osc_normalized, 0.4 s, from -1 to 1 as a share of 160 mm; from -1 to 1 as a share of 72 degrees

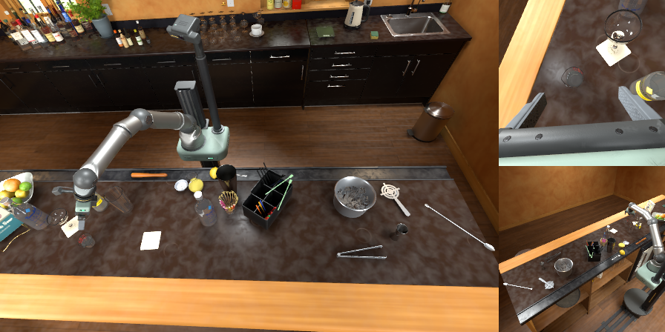R 697 -290 1246, 26 -47 -85, -92 -37 -7, 110. Base. Camera 1133 497 2167, -60 -8 -80, -4 100 -7

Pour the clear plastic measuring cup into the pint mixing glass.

[0.242, -0.060, -0.419, -0.051, 0.037, 0.079, -1.00, 0.000, 0.000, 0.000]
